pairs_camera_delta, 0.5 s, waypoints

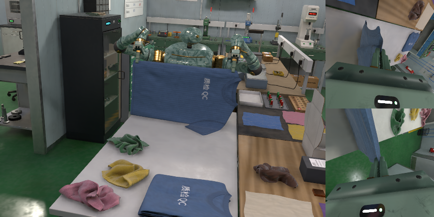R -167 -306 2094, -15 96 -22, -14 -24 -96, 4. L 438 -233 1986, -16 97 -21, -15 -23 -96, 4. Base. Camera 1599, 5 -94 -34

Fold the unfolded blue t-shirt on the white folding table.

R: position x=+4 y=-81 z=-25 rotation rx=-6.6 ry=-0.4 rz=+1.2 grip=-4 | L: position x=+6 y=-81 z=-25 rotation rx=-6.9 ry=-0.7 rz=+0.9 grip=-3 | base forward=+0 left=+0 turn_left=+0.0
